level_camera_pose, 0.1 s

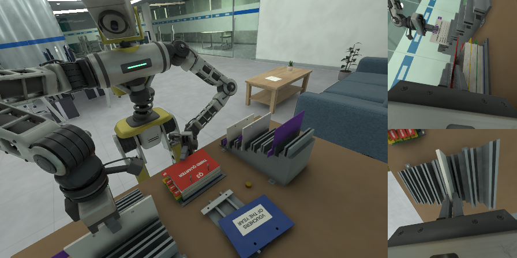R -212 354 202, 0 100 -1, 59 -1 -81, 4. L -95 467 512, -16 0 -99, 1 100 0, 10. Base. Camera 544, -6 54 84, 99 11 0
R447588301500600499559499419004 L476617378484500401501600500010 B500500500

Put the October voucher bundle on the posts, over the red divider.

R447588301500600499559499419000 L474616382483499401501600499014
